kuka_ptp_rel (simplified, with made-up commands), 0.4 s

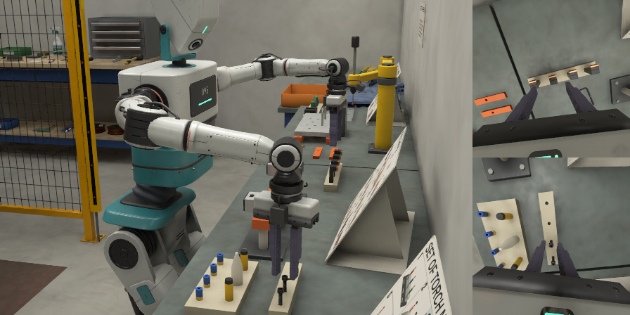R joints 101 60 -111 72 -81 81 -70, 512 -470 77, -1 0 -100, 98 -17 -1, 30. L joints 98 68 -93 90 -87 94 20, 470 428 137, 0 0 -100, -3 -100 0, 75. Torso joints 351. Base. Camera 774 -1536 649, -31 91 -28, 95 32 -1

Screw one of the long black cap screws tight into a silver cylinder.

R: PTP_REL {A1 -0.94, A2 -0.20, A3 -0.07, A4 -0.31, A5 -0.05, A6 -0.94, A7 -0.09}
L: PTP_REL {A1 -0.01, A2 -0.06, A3 -0.01, A4 -0.06, A5 0.00, A6 0.01, A7 0.00}
